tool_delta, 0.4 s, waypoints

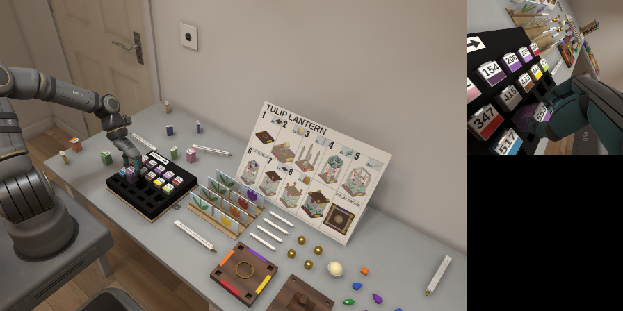R -296 743 768, -13 98 -17, 81 1 -59, 22, tips 13 20 104, 17 54 105, 3 54 106. Base. Camera 1627, 3 65 76, 100 -5 0

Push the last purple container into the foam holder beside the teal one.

R503500515500500500485t502524492i500485495m500491497 B500500500
